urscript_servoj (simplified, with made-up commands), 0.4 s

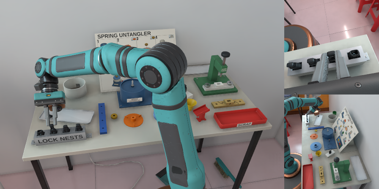R joints -36 11 102 33 101 44, 453 429 89, -71 15 -68, 21 98 0, 16. Base. Camera -351 371 771, 74 -30 -60, -38 -93 0
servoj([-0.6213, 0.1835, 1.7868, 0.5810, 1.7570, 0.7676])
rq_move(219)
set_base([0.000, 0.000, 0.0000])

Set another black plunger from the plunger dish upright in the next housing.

servoj([-0.6206, 0.1894, 1.8016, 0.5780, 1.7396, 0.7553])
rq_move(232)
